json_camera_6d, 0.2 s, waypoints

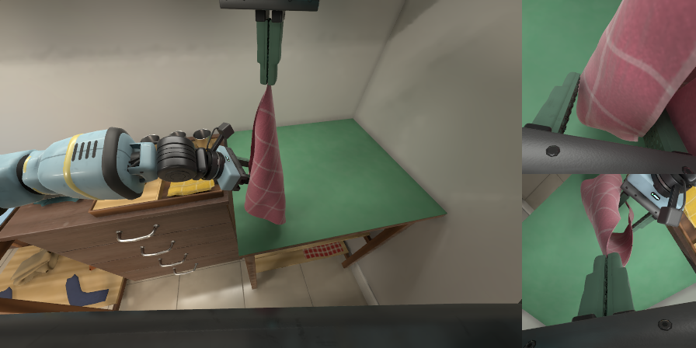R 12 -150 263, 0 66 75, -97 -18 16, 1. L -11 -6 478, 74 11 67, 44 67 -59, 55. Base. Camera 513, 0 -66 -75
{"right": {"position": [0.012, -0.150, 0.263], "rotation": [-0.241, 0.729, -0.640, -0.971, -0.180, 0.161], "gripper": 0.001}, "left": {"position": [-0.011, -0.006, 0.478], "rotation": [0.513, -0.732, -0.448, 0.443, 0.673, -0.593], "gripper": 0.055}, "base": [0.000, 0.000, 0.000]}

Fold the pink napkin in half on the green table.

{"right": {"position": [0.012, -0.150, 0.263], "rotation": [-0.240, 0.729, -0.640, -0.971, -0.179, 0.160], "gripper": 0.000}, "left": {"position": [-0.014, -0.006, 0.481], "rotation": [0.513, -0.732, -0.448, 0.443, 0.673, -0.592], "gripper": 0.045}, "base": [0.000, 0.000, 0.000]}
